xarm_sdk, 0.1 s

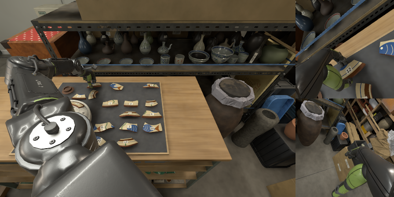R 332 -352 363, 0 0 -100, 100 0 0, 96, tips 15 -12 123, 21 106 124, 4 106 125, -13 107 122, -28 104 102. L 279 802 37, -3 -7 -100, -65 -76 7, 38, tips 16 -21 124, 23 -72 125, 6 -74 125, -10 -40 62, -21 -40 56. Base. Head 46 46. Camera 77 59 591, 49 50 -72, 71 -70 0
right.set_servo_cartesian([332.4, -351.7, 363.4, -179.9, 0.0, 90.0])
right.set_gripper_position(850)
right.move_thumb(15.0, -12.1, 123.1)
right.move_index(21.1, 105.7, 124.2)
right.move_middle(4.0, 106.3, 125.3)
right.move_ring(-12.5, 106.7, 121.6)
right.move_little(-28.1, 104.4, 102.2)
left.set_servo_cartesian([279.2, 802.3, 37.4, 176.1, -1.4, -40.5])
left.set_gripper_position(335)
left.move_thumb(15.6, -20.5, 124.3)
left.move_index(23.1, -72.5, 125.0)
left.move_middle(6.1, -74.3, 125.5)
left.move_ring(-10.0, -40.0, 62.3)
left.move_little(-20.9, -39.6, 55.8)
base.move(0.0, 0.0, 0.0)
head.move(45.5, 45.8)

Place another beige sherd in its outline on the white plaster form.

right.set_servo_cartesian([332.4, -351.7, 363.4, -180.0, 0.0, 90.0])
right.move_thumb(14.9, -12.0, 123.1)
left.set_servo_cartesian([277.1, 802.2, 59.9, 176.1, -2.0, -41.3])
left.set_gripper_position(205)
left.move_thumb(16.1, -31.0, 122.5)
left.move_index(22.9, -67.1, 124.2)
left.move_middle(6.1, -68.4, 124.2)
left.move_ring(-10.0, -40.0, 59.3)
left.move_little(-20.1, -40.1, 54.6)
base.move(0.1, 0.0, 0.0)
head.move(45.4, 45.8)
